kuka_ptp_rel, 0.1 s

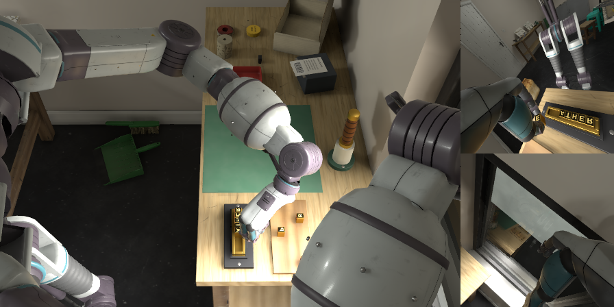R joints 97 48 -60 94 -114 91 -142, 756 -277 590, 0 0 -100, 100 0 0, 119, tips 21 -14 152, 30 130 154, 6 130 155. L joints 70 30 -84 90 106 -81 -91, 530 8 100, -1 -2 -100, 82 58 -2, 4, tips 22 -40 153, 25 -74 155, 9 -56 78. Torso joints 567. Base. Camera 344 -610 1244, 12 61 -78, 98 -18 1

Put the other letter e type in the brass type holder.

L: PTP_REL {A1 0.53, A2 -0.73, A3 -0.80, A4 0.03, A5 -0.11, A6 -2.96, A7 -4.13}
L: GRIP(0.0)
